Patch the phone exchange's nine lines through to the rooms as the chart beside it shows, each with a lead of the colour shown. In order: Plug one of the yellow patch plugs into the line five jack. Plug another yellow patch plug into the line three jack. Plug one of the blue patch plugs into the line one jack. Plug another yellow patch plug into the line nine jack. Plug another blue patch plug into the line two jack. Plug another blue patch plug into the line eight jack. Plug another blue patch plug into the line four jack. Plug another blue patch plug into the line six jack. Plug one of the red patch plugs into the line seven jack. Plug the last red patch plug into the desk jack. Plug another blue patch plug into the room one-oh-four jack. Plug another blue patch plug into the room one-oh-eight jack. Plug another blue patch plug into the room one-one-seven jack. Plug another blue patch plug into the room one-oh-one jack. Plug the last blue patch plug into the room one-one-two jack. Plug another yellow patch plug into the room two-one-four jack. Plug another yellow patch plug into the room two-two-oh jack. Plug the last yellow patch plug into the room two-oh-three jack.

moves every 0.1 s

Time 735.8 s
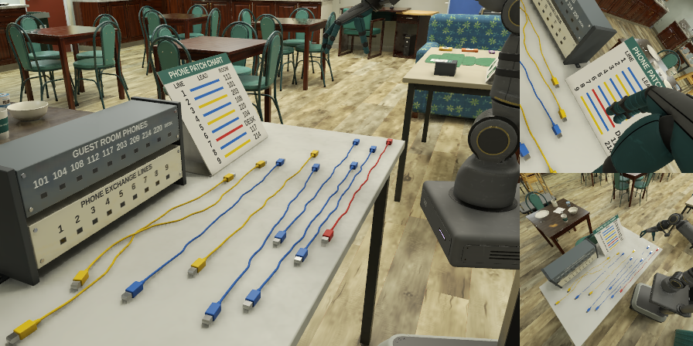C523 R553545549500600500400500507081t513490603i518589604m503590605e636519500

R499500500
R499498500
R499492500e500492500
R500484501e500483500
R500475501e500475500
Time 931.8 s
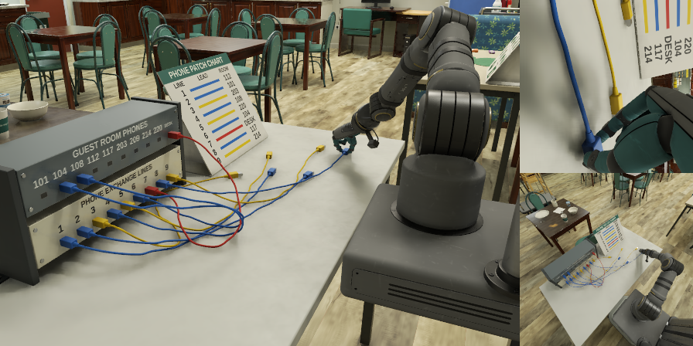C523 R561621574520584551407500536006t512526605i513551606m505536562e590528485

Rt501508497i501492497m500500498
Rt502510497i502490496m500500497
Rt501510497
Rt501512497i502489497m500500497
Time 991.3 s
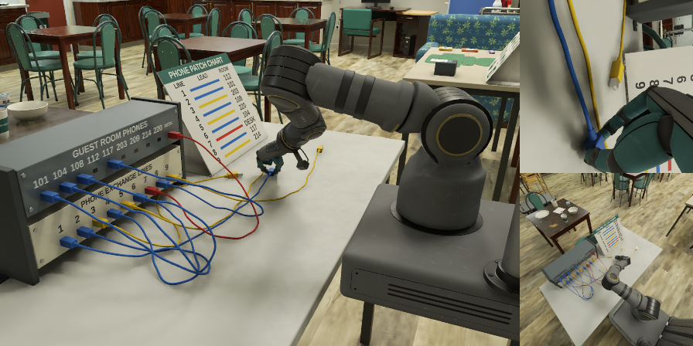C523 R506621535511584553402500519004t513528605i513552605m506537560e513540442

hold
Rm500500497
hold
hold
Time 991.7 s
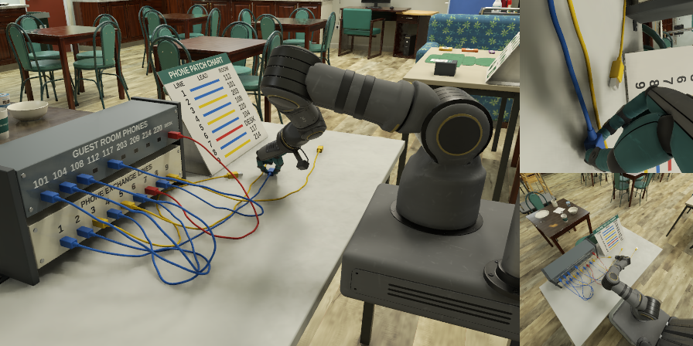C523 R506621535511584553402500519004t513529605i514552605m506537557e513540442

R499492499i501490497m500500498
R499483497500498500500
R498470494500494500500
R497460490500490500500m500500498
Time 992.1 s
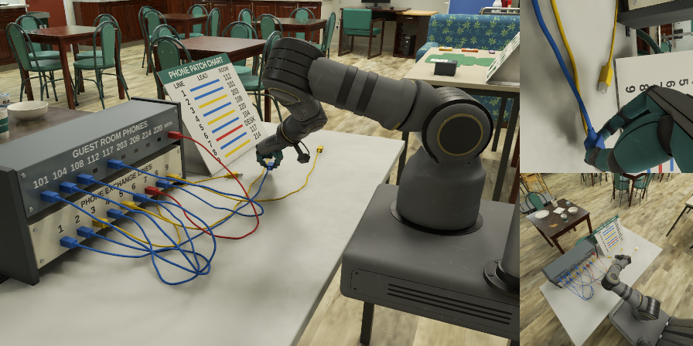C523 R506615533509584554401500515004t513529605i513552605m506537555e513537440

R493451483500485500500
R488447474500481500500
R481451464500479500500
R474459456500478500500
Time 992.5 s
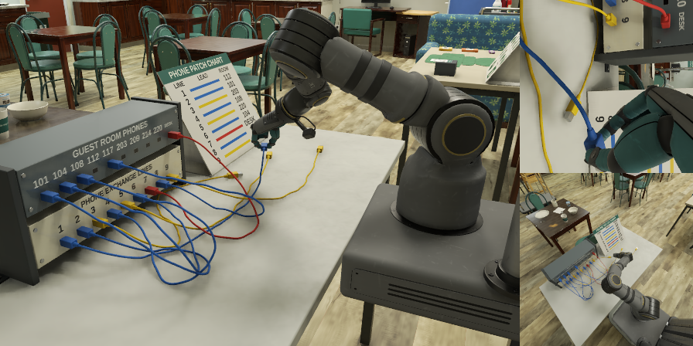C523 R501599524497584555400500495004t513529605i513552605m506537553e517526434

R469470450500478500500
R465479446499478500500e511484465
R463485444499478500500e510488466
R463488443499478500500e511490468
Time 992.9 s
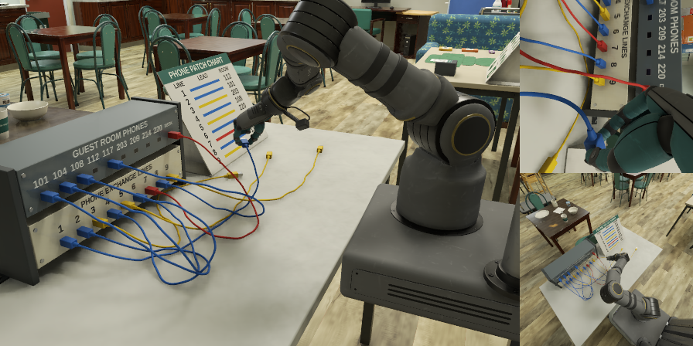C523 R489591507484584552405500470004t513529605i513552605m506537553e521520422

R462489443500478501500e512490470
R463489444500478501500e512492473
R462489444500478501500e512493475
R462489444499478500500t502510497m500501499e512495478
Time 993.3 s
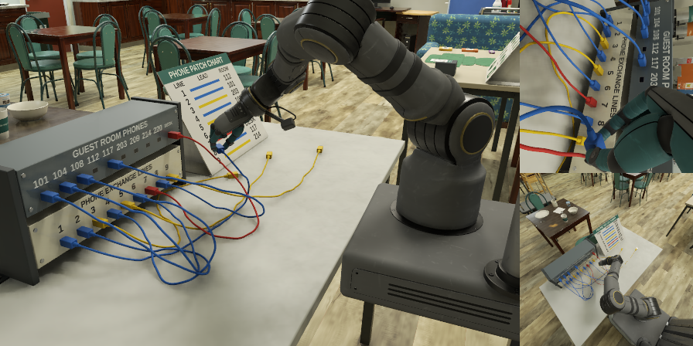C523 R476588488471583547415500448004t512529605i513552605m506537553e525517412

R462489444499478500500e511496480
R463489444499478500500e510497483
R463489444500477500500e508498485
R462489445500477501500e506499488
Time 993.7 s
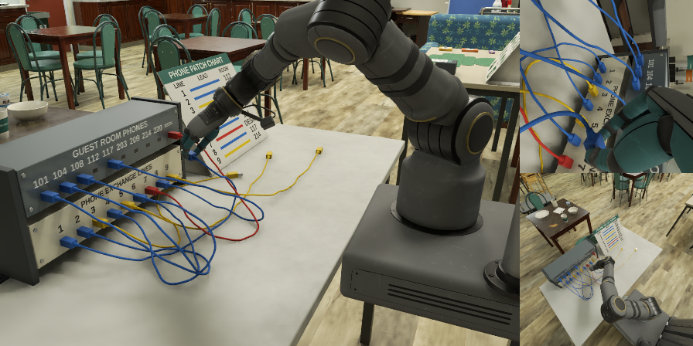C523 R463584469460584538431500428004t513529605i513552605m506538552e528516406

R461489445500478501500e503502490
R460490447499478501500e499504494
R455494453499478500500e490511501
R449499462499478500500
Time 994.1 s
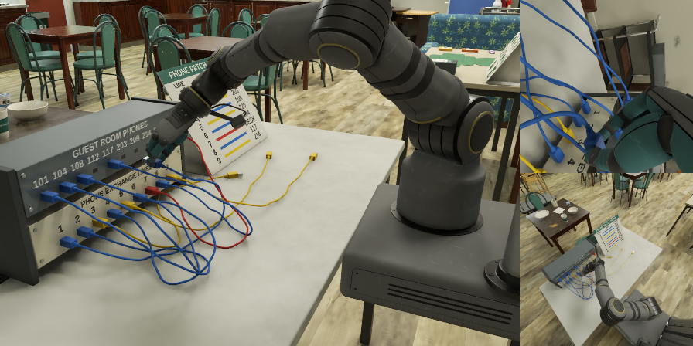C523 R449581451452584526451500413004t513529605i513552605m506538552e528517404

R449505479500481500500
R454509495500484501500
R464511505499489501500
R475510509499493501500
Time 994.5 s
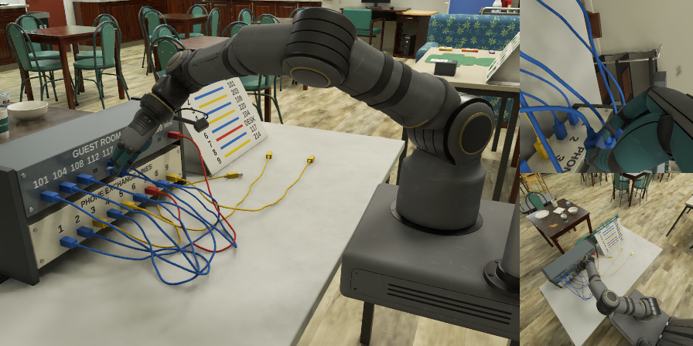C523 R434584448448584518467500406004t513529605i513552605m506538552e520525411

R485506508
Rt503511497
hold
hold
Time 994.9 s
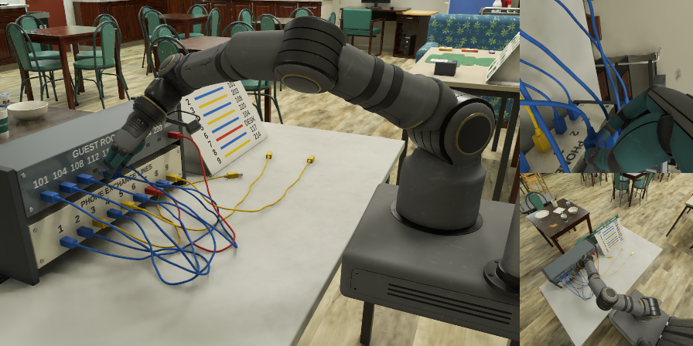C523 R432585449448584516469499405004t514529605i513552605m506538552e517528415

hold
hold
R497499502500500499500
R494499504500500498500
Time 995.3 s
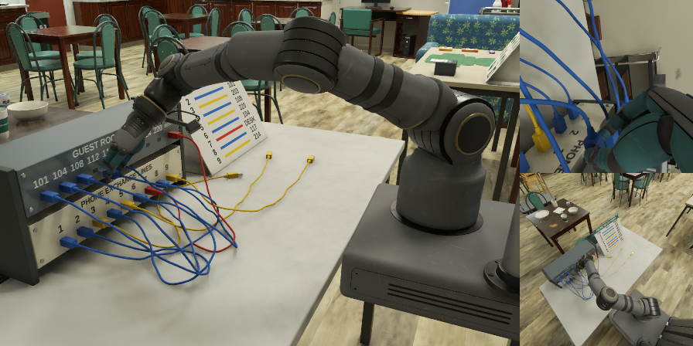C523 R431585449448584516469499405004t514529605i513552605m506538552e517528415

R492499505
R491499505500500498500
R492500505
R492500505
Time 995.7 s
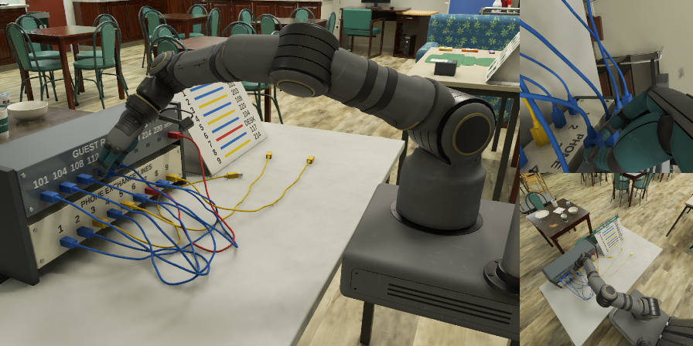C523 R428585451450585516469500405004t514529605i513552605m506538552e516530418

hold
R497500503t500511496
hold
hold
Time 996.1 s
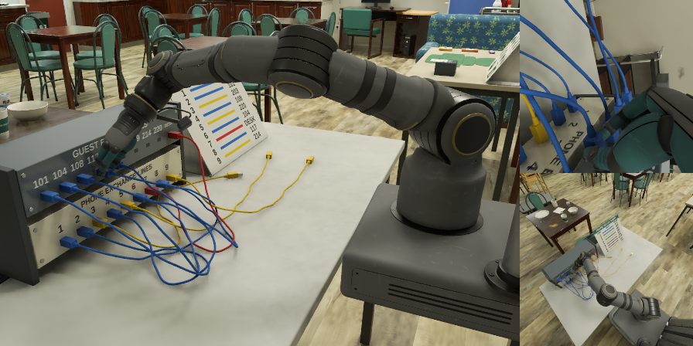C523 R428585451450585516469500405004t515529604i513552605m506538552e515531420

hold
hold
R498500502t500518493i503483494m500500501
R497500503t502527487i505473488
Rt502531484i505470484
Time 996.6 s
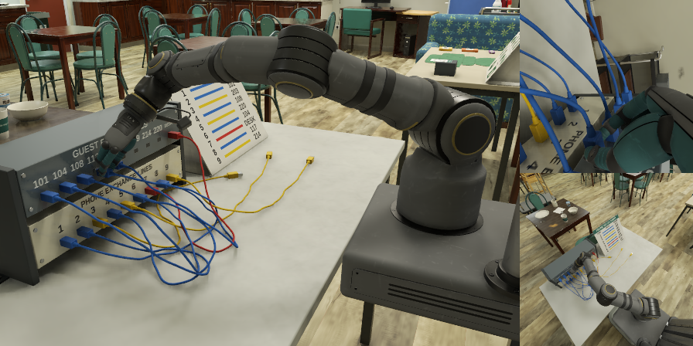C523 R427585451450585516469500405003t515530604i514552605m506538553e515531420

hold
hold
hold
hold
R498500502
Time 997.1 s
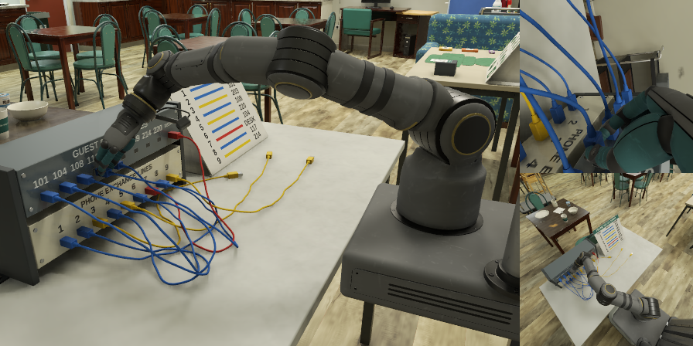C523 R427585452450585516469500405002t515530604i514552605m506538553e515531420

R497500503
R496501504
R496501504
R495501505
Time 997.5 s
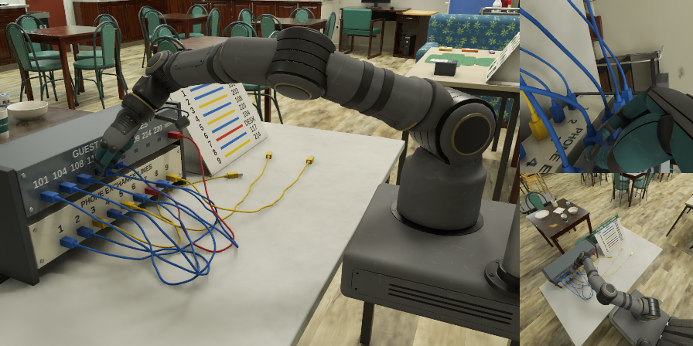C523 R427585452450585516469500405002t515530604i514552605m506538553e514532421

hold
R495501505500501501500
R495501506
R494501506
R494501506t500529485m500500499
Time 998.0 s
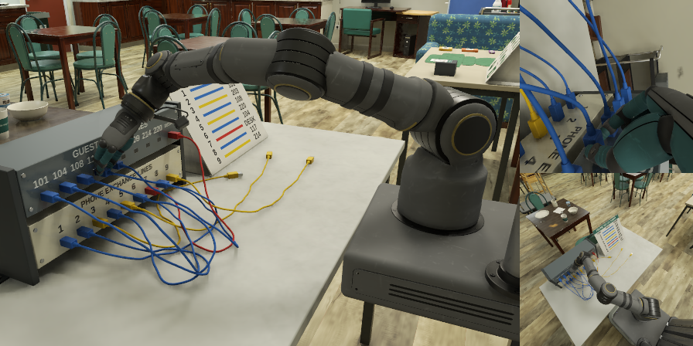C523 R426585452450585516469499405002t516531604i514552605m506538553e514532422

R494501506
R494502506
Re498505502
hold
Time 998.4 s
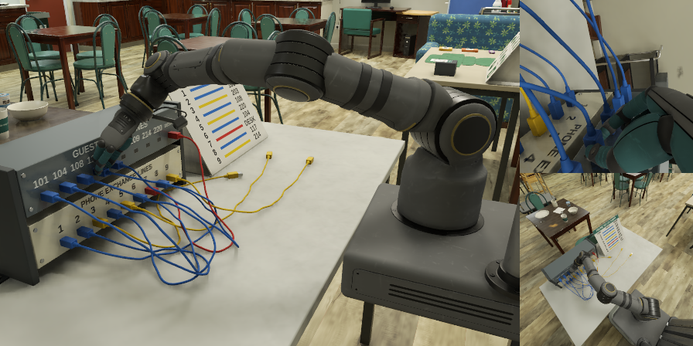C523 R425585453450585516469499405002t515531604i514552605m506538552e514533423

hold
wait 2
R500500502t500515494i502483494
R503499500t499500500i500499500
R503497500t500499500i500501500
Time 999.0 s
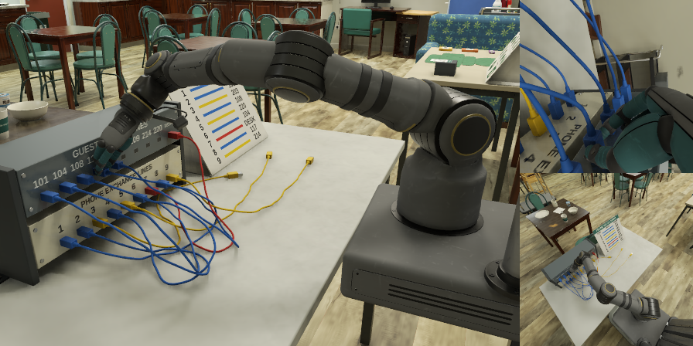C523 R425585453449585516469500405003t515530604i514553606m506538552e514533422

R503494500t500499500i500501500
R506485498t500499500i500501500
R512476495500501500500t500498500i500501500
R528474490501505500500t499493500i499504499m500499504e518474471
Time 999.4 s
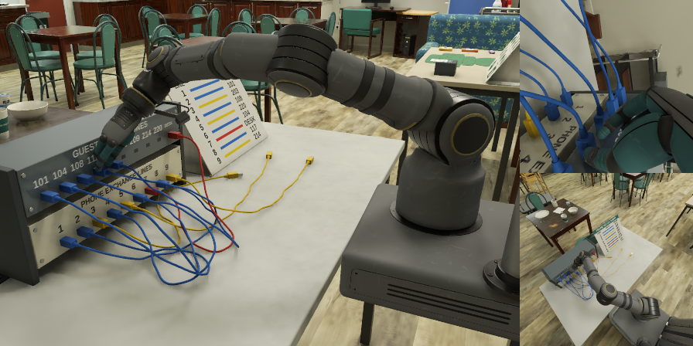C523 R427582452449585517468500405006t515528604i514556606m506538552e516529420

R545479488500510500500i499503499m500499505e529466458
R557489498500514500500t498495500i499501500m499500506e533466458
R561497514500517500500m499500505e531470470
R558505532500518499500m500500505e523478484
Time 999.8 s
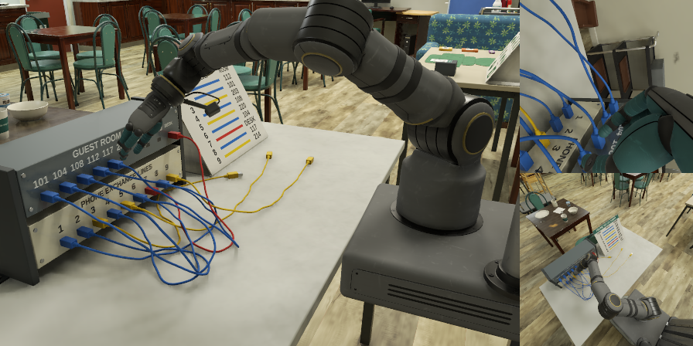C523 R443576451451584524456500410013t513522604i513558606m505537559e525519407

R553509543500519499500m500500502e514486495
R549511550500520499500m500500502e507491503
R546511552500520499500e502494507
R546511553500520499500e499496510
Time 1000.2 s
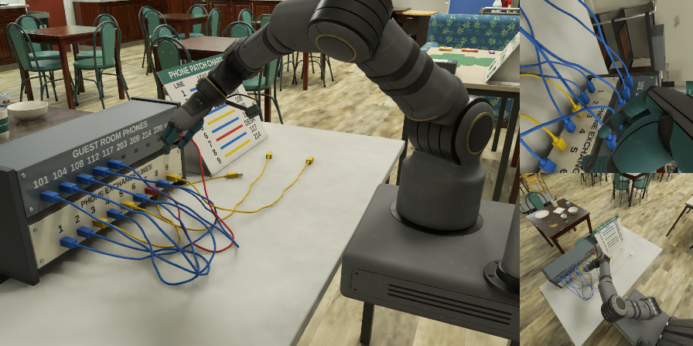C523 R460579466458584534437500422013t513522604i513558606m505537562e529515407

R545511553500519500500e496498513
R545511553500519500500e495499516
R545511553500519500500e493501518
R545511553500520500500
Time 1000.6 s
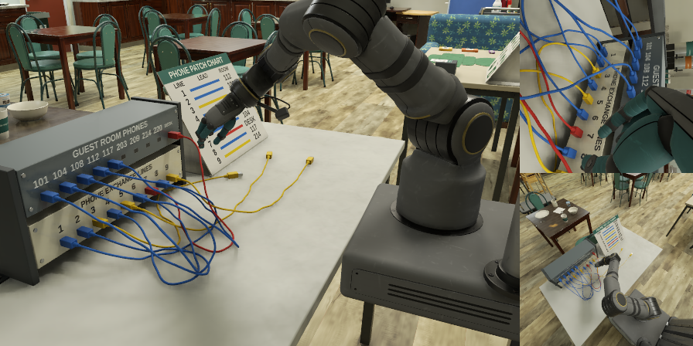C523 R475583484466584542422499438013t513522604i513558606m505537562e527514412

R544511553501520500500
R544511553501519500500
R544511553501519499500e490506529
R545511553500519499500e490508531
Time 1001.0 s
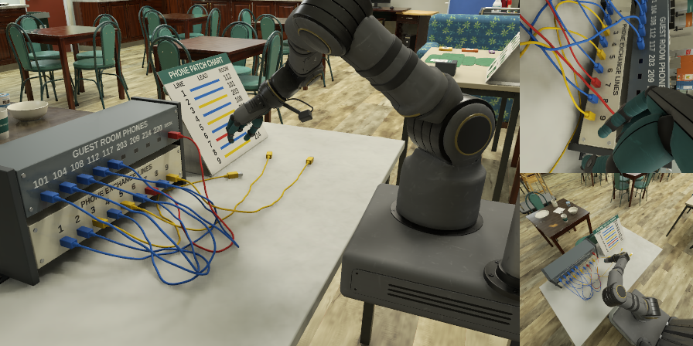C523 R490587501476584549410499456013t513522604i513558606m505537562e524515421

R545511553500520500500e490510533
R545510553500520500500
R544511553501520500500
R544511552501519500500
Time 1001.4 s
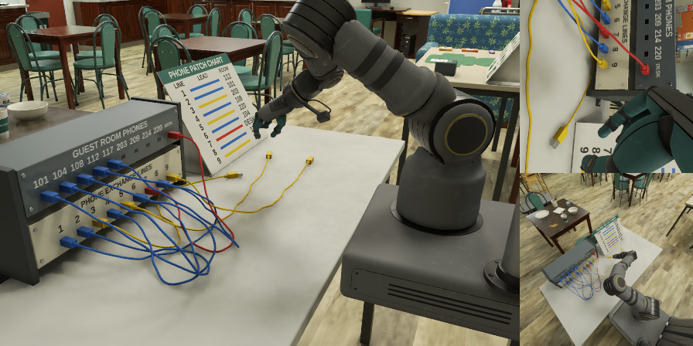C523 R505590519487584553403500477013t513522604i513558606m505537562e522518433

R544511553501519500500
R545511553500519500500e499516540
R544511553500520500500
R544515552500520500500
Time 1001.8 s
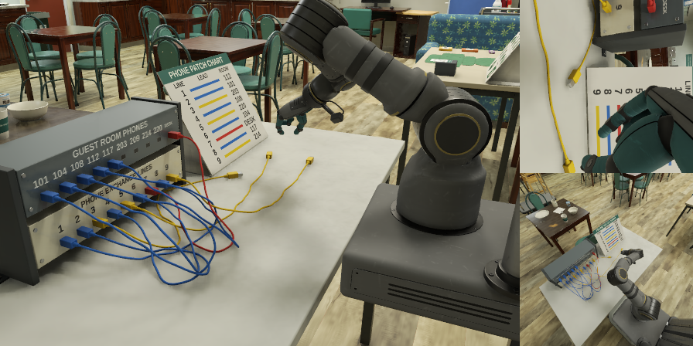C523 R519594536499584554400500499013t513522604i513558606m505537562e521523446

R541519549501519500500
R534526540501517500500
R524531530501515500500
R513530517501512500500
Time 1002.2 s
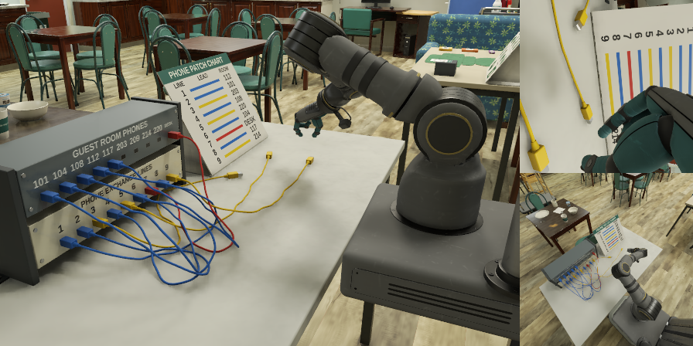C523 R532602551510584554402499519013t513522604i513558606m505537562e523530458

R505525508500509500500
R501516502
hold
hold
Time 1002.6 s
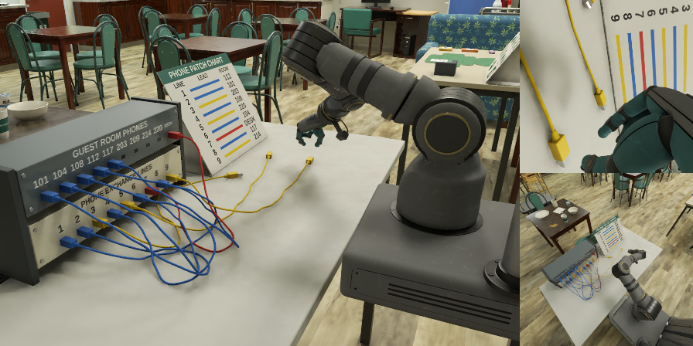C523 R533608553514584553404499526013t513522604i513558606m505537562e523533460

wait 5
R499500500
hold
hold
R500505502
R500511504500499499500
